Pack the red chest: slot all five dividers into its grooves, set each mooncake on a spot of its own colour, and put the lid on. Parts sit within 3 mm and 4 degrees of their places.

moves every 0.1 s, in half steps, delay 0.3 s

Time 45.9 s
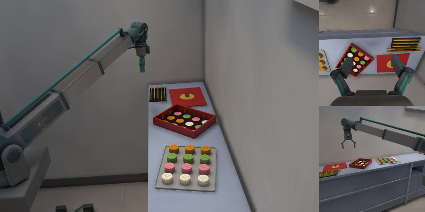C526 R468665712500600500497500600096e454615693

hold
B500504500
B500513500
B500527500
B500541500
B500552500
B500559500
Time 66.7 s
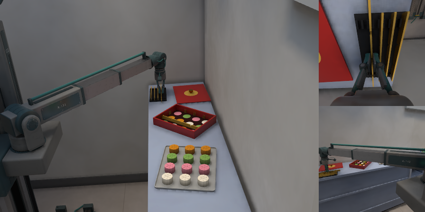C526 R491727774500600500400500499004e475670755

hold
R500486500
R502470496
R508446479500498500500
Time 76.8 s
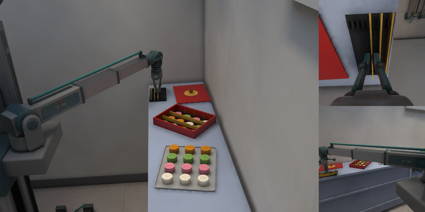C526 R486725774500600500400500499010e470669755

R500500500500500500490
hold
hold
hold
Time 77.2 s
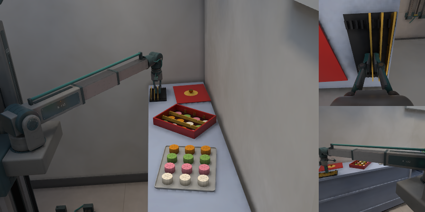C526 R485727774500600500400500499009e469670755

hold
hold
hold
hold
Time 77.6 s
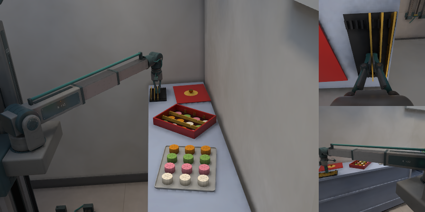C526 R485726774500600500400500499003e469670755

R500486500
R502468496
R511444476500502500500
R524430449500504500500
R538434414500510500500
R551446387500514500500
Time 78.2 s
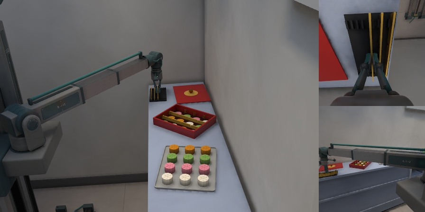C526 R486724774500600500400500499003e470667754

R557462368500520500500
R563474361500524500500
R562478359500526500500
R562482357498528499500
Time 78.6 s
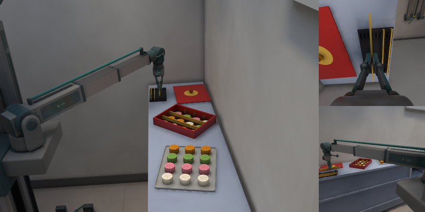C526 R491714761500600500400500504003e475659740

R562486357498528499500
R563490355498528499500
R562492357500528500500
R562492357500528500500
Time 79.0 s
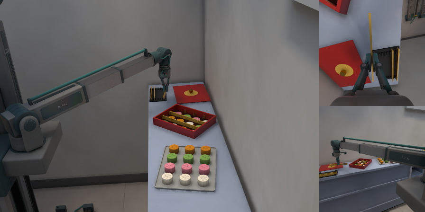C526 R501711739500600501402500518003e483656720

R562494357500528500500
R565496356498528499500
R565498356498528499500
R565498356498528499500
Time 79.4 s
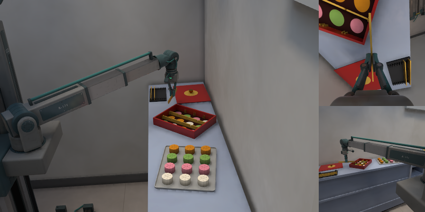C526 R511709716500600501406500533003e492655699

R562500357500528500500
R562504357500528500500
R560508362500526500500
R556512371500526500500
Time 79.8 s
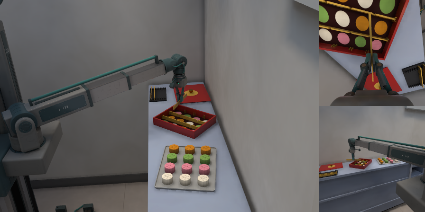C526 R521709694500600500412500547003e500655680

R549516390498522499500
R539518412498518499500
R525522441
R514524465
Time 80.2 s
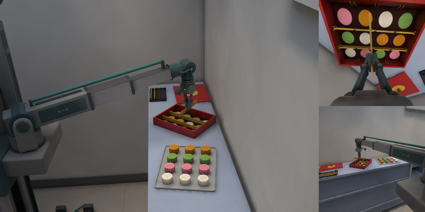C526 R531710671500600501420500561003e508656661

R507524486
R503522495
R501516498
hold
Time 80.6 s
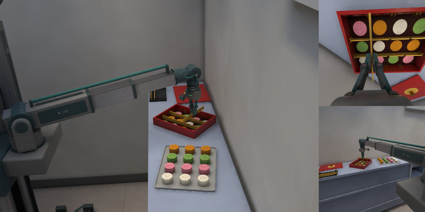C526 R535713663500600500423500564003e511659655

R500504500
hold
hold
R500502500
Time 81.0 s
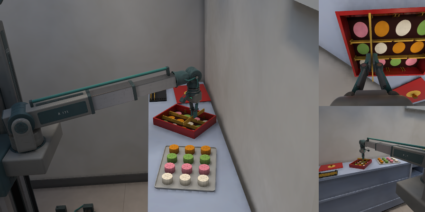C526 R535716663500600500423500564003e511661655

R500506500
R500510500
R500512500
R500514500
R498516499
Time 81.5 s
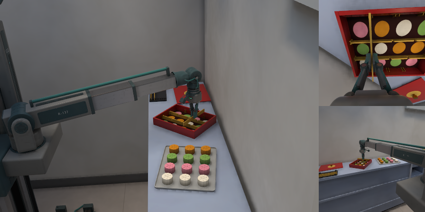C526 R535717663500600500423500564003e511661655

R498516499
R500516500
R500516500
R500516500
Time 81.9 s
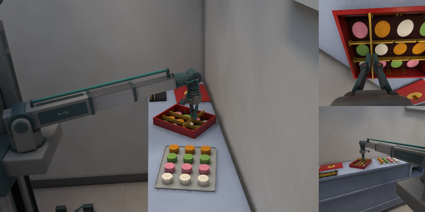C526 R535719663500600500423500564003e511663655

R500516500
R500514500
R500514500
R500514500
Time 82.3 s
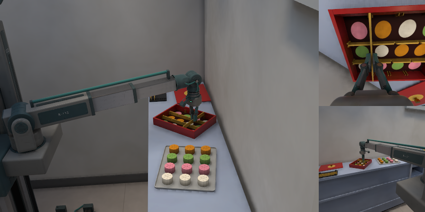C526 R535722663500600500423500564003e511666655

R500516500
R500516500
R500516500
R500516500
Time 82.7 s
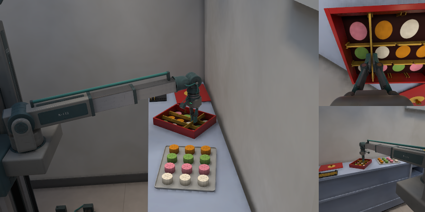C526 R535724663500600500423500564003e511668655

R500514500
hold
hold
R500500500
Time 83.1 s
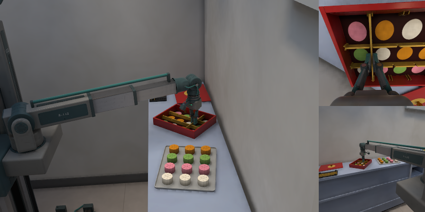C526 R535726663500600500423500564003e511670655

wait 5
R501500498500500500510
R501500498500500500504
hold
hold
hold
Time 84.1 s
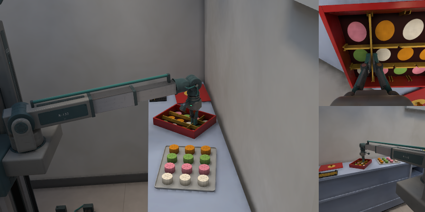C526 R535726663500600500423500564011e511670655

hold
hold
hold
hold
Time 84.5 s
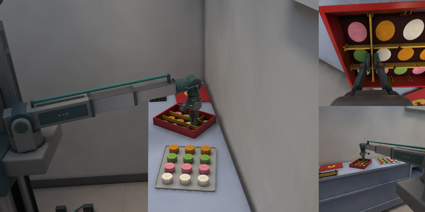C526 R535727663500600500423500564010e511670655

hold
R499500502
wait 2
R500486500
R499470502
R492446516500498500500
R482432538500496500500
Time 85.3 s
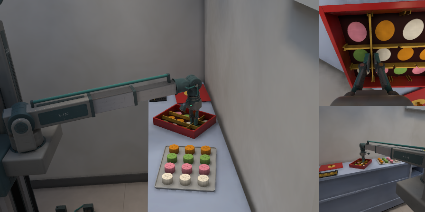C526 R535726663500600500423500564010e511670655

R465436570500492500500
R452450599499488502500
R440468620499482502500
R437480630502478501500
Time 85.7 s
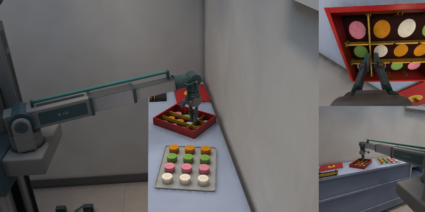C526 R533717667500600500422500563010e509662659

R435484631502476501500
R434488632502476501500
R435492633500476500500
R435494635500474500500
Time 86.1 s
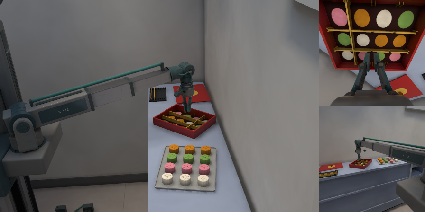C526 R523713686500600500416500554010e501658676

R435496633500474500500
R434496632500474500500
R434496632502476501500
R434498632502476501500
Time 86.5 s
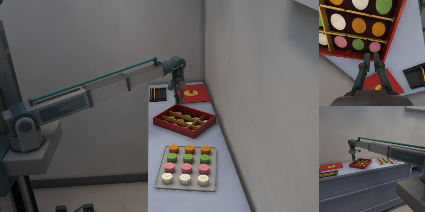C526 R513712707500600500409500542010e492657694

R435500633502474501500
R435502635500474500500
R435502635500474500500
R433504634500476500500
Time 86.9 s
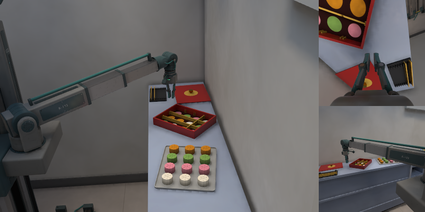C526 R503711728500600500405500530010e483657712

R434506632502476501500
R435508631502474501500
R438510623502476501500
R444512615500476500500
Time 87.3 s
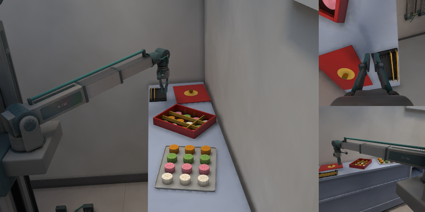C526 R494712746500600500402500518010e475657732

R452516599500480500500
R461518579500484500500
R474520552
R485518528
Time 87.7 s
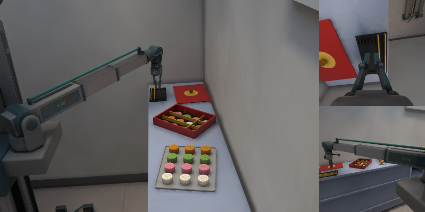C526 R483714767500600500400500504010e467659749

R494514513
R498510504
hold
hold
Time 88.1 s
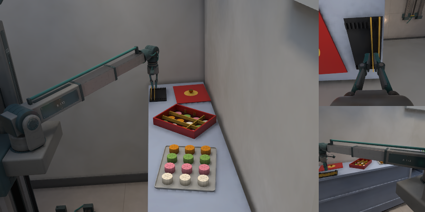C526 R480716774500600500400500500010e464661755

hold
hold
R500512500
R500526500
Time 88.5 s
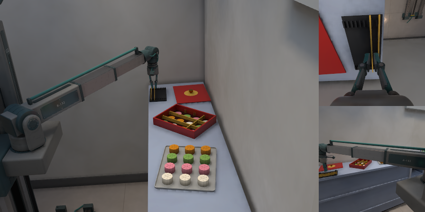C526 R480717774500600500400500500010e464662755

R500542500
R500550500
R500544500
R500534500
hold
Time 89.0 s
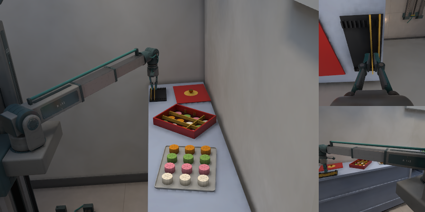C526 R480722774500600500400500500010e464666755

hold
hold
R500500500500500500490
hold
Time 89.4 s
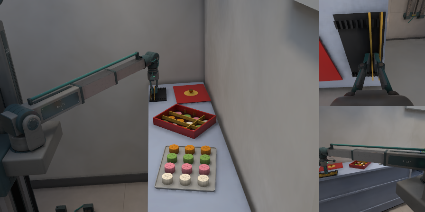C526 R480726774500600500400500500010e464670755

hold
hold
hold
hold
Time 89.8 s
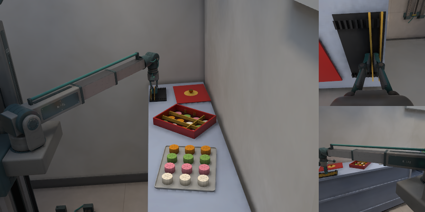C526 R480727774500600500400500500004e464670755

hold
hold
R500486500
R502472496
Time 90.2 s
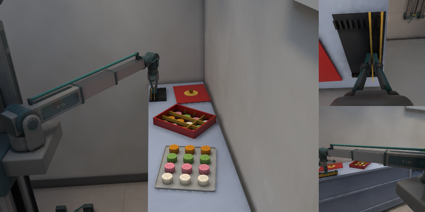C526 R480726774500600500400500500003e464670755

R508448482
R516432461500502500500
R531434428500508500500
R542444400500514500500
R549460382500520500500
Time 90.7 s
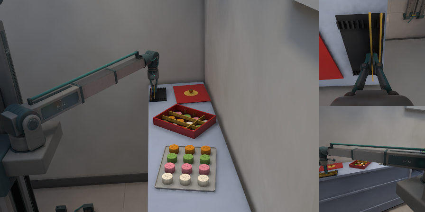C526 R480722773500600500400500500003e465665753

R553470372500524500500
R555476369500526500500
R556482367500528500500
R556486365498528499500
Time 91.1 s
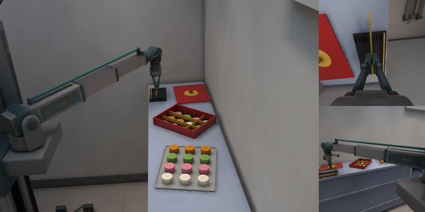C526 R488713756500600500400500509003e471658737

R556490367498528499500
R556490367498528499500
R556492367500528500500
R556494365500528500500
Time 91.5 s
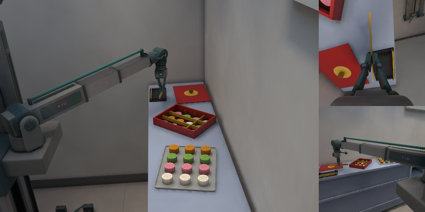C526 R497710735500600500403500524003e478656718

R556496365500528500500
R556498365500528500500
R556498367498528499500
R556502367498528499500
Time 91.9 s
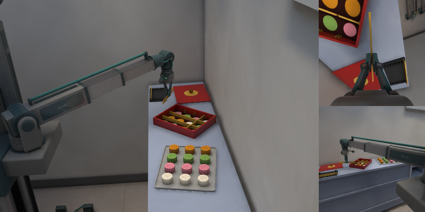C526 R504709716500600500407500536003e485655699

R555504369498528499500
R552508374500528500500
R549512386500526500500
R540516404500522500500
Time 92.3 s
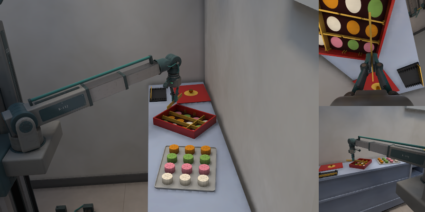C526 R513709696500600500413500550003e492655681

R531520424500518500500
R521522450
R511524472
R505522489
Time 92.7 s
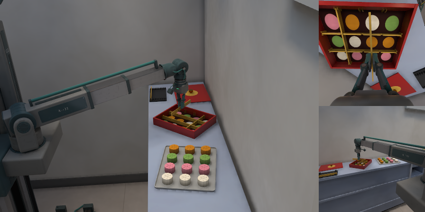C526 R521711677500600501422499562003e498657667

R502522496
hold
R500510500
hold
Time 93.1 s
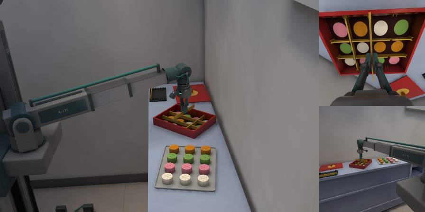C526 R523715673500600500423500564003e500660664

hold
hold
hold
R500502500
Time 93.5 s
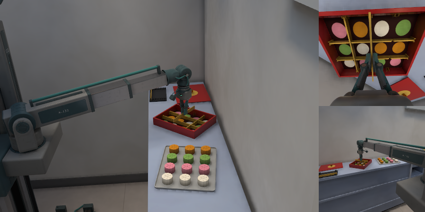C526 R523716673500600500423500564003e500661664

R500504500
R502508501
R502512501
R500514500
R500516500
R500516500
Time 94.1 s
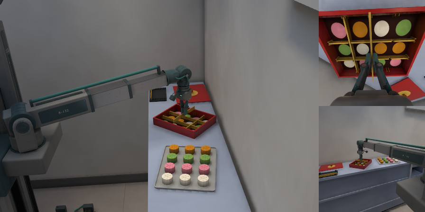C526 R523717673500600500423500564003e500662664

R500516500
R500516500
R500516500
R500516500
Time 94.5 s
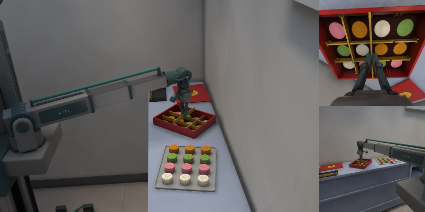C526 R523719673500600500423500564003e500664664

R500516500
R500516500
R500516500
R500516500
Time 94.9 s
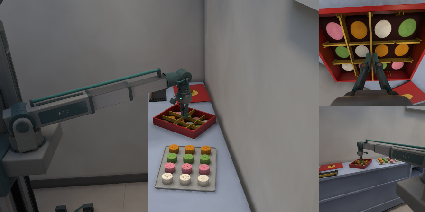C526 R523722673500600500423500564003e500666664

R500516500
R500516500
R500516500
R500512500
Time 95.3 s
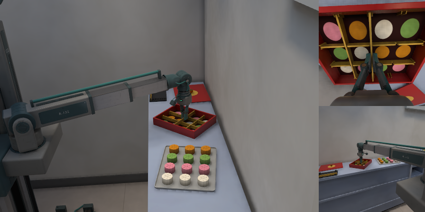C526 R523724673500600500423500564003e500668664

R500508500
hold
hold
hold
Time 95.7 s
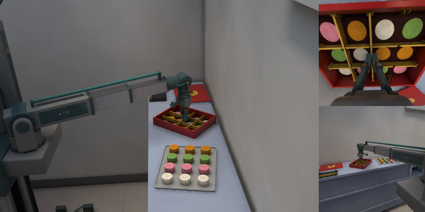C526 R523726673500600500423500564003e500670664

R500502500500500500510
R500502500500500500504
hold
hold
hold
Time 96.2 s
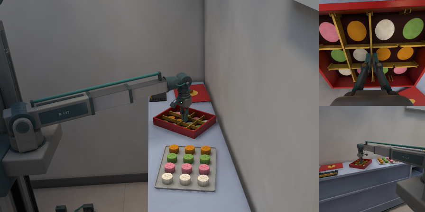C526 R523726673500600500423500564006e500670664

hold
hold
hold
R500486500
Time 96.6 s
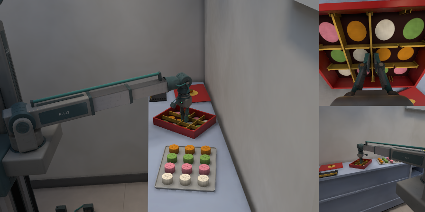C526 R523727673500600500423500564010e500670664

R498470504
R492446516500498500500
R481430535500496500500
R466434568500492500500
